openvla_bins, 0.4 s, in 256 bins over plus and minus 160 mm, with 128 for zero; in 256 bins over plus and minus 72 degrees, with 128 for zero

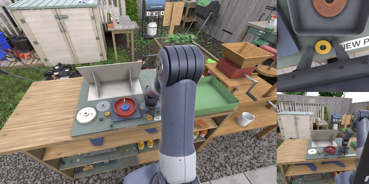R 71 160 788, 0 72 69, 98 -14 15, 52. Base. Camera 690, 0 -72 -70

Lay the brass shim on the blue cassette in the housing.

129 128 128 128 128 128 32 128 128 128
